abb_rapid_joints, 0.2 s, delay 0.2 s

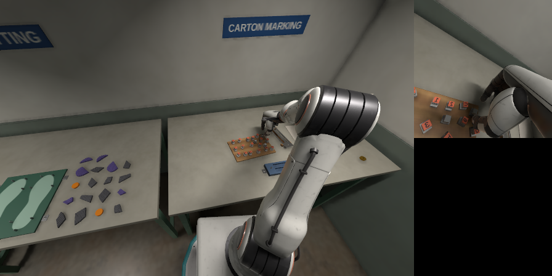R joints 29 26 103 38 26 -71, 664 -245 70, 1 0 -100, 100 -4 1, 20, tips 21 37 176, 22 96 178, 9 61 106, -14 57 94, -30 56 84. Torso joints 463. Base. Camera 21 152 729, 67 -3 -74, -5 -100 0
MoveAbsJ [29.2,25.6,103.1,38.3,26.4,-71.0], vmax, fine, tool0;
g_MoveTo 20.4;
Set_thumb [21.2,37.1,176.3];
Set_index [21.6,96.2,177.9];
Set_middle [8.9,61.4,105.6];
Set_ring [-14.1,57.0,93.6];
Set_little [-30.0,55.8,84.3];
Set_torso [463.2];
Set_base [0.0,0.0,0.0];

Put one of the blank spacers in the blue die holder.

MoveAbsJ [29.2,26.4,102.9,39.8,25.8,-72.2], vmax, fine, tool0;
g_MoveTo 14.5;
Set_thumb [21.2,40.1,176.3];
Set_index [20.8,90.1,177.9];
Set_middle [8.9,62.4,105.6];
Set_ring [-14.2,56.4,93.9];
Set_little [-29.5,55.8,84.4];
